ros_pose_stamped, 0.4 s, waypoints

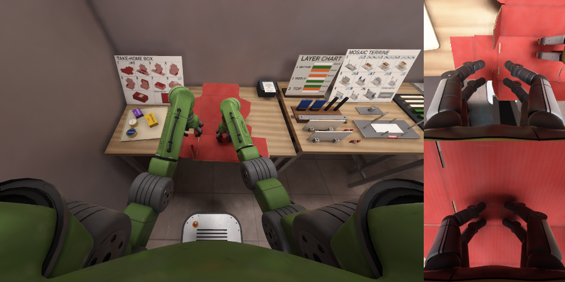R 565 -80 19, 0 0 -100, 0 100 0, 31, tips 18 -22 147, 18 25 148, -18 23 146, -18 -24 147. L 525 102 142, 17 -1 -99, -6 -100 0, 33, tips 18 25 147, 18 -25 147, -18 -24 147, -18 25 147. Base. Head 0 57. Camera 102 0 719, 54 0 -84, 0 -100 0
right_pose: {position: {x: 0.5653, y: -0.0799, z: 0.0187}, orientation: {x: 0.001, y: 1.000, z: 0.002, w: 0.001}}
right_gripper: {position: 0.0311}
right_thumb: {thumb_x: 0.0177, thumb_y: -0.0221, thumb_z: 0.1467}
right_index: {index_x: 0.0184, index_y: 0.0250, index_z: 0.1475}
right_middle: {middle_x: -0.0184, middle_y: 0.0228, middle_z: 0.1464}
right_ring: {ring_x: -0.0184, ring_y: -0.0242, ring_z: 0.1471}
left_pose: {position: {x: 0.5254, y: 0.1024, z: 0.1416}, orientation: {x: 0.996, y: -0.030, z: 0.086, w: 0.003}}
left_gripper: {position: 0.0334}
left_thumb: {thumb_x: 0.0184, thumb_y: 0.0248, thumb_z: 0.1468}
left_index: {index_x: 0.0184, index_y: -0.0246, index_z: 0.1469}
left_middle: {middle_x: -0.0184, middle_y: -0.0244, middle_z: 0.1467}
left_ring: {ring_x: -0.0184, ring_y: 0.0249, ring_z: 0.1466}
base: {forward: 0.0000, left: 0.0000, turn_left: 0.000}
head: {pan: 0.001, tilt: 1.002}

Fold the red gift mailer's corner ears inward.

right_pose: {position: {x: 0.5652, y: -0.0799, z: 0.0169}, orientation: {x: 0.001, y: 1.000, z: 0.001, w: 0.002}}
right_gripper: {position: 0.0347}
right_thumb: {thumb_x: 0.0187, thumb_y: -0.0230, thumb_z: 0.1467}
right_index: {index_x: 0.0184, index_y: 0.0277, index_z: 0.1485}
right_middle: {middle_x: -0.0184, middle_y: 0.0221, middle_z: 0.1464}
right_ring: {ring_x: -0.0184, ring_y: -0.0239, ring_z: 0.1470}
left_pose: {position: {x: 0.5237, y: 0.0996, z: 0.0860}, orientation: {x: 0.996, y: -0.030, z: 0.087, w: 0.003}}
left_gripper: {position: 0.0602}
left_thumb: {thumb_x: 0.0184, thumb_y: 0.0377, thumb_z: 0.1468}
left_index: {index_x: 0.0184, index_y: -0.0385, index_z: 0.1469}
left_middle: {middle_x: -0.0184, middle_y: -0.0381, middle_z: 0.1467}
left_ring: {ring_x: -0.0184, ring_y: 0.0378, ring_z: 0.1466}
